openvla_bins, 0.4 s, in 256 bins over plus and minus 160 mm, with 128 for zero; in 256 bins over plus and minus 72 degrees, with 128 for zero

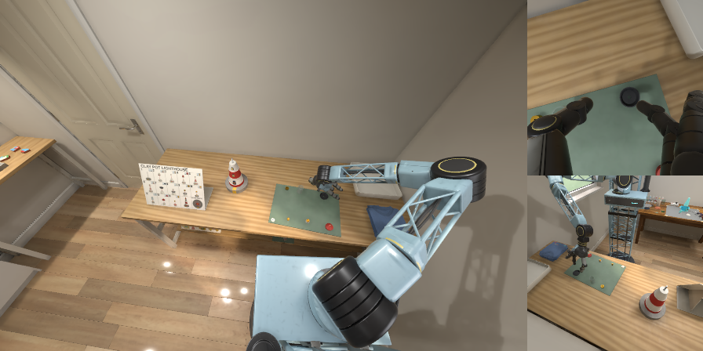R 382 73 1173, 23 28 93, 86 39 -33, 75, tips 0 -50 176, 30 120 161, 0 48 178, -30 123 159. Camera 1091, 0 -63 -78

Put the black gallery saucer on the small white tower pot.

161 147 142 128 127 127 128 128 128 128 128 128 128 128 128 128 128 128 128
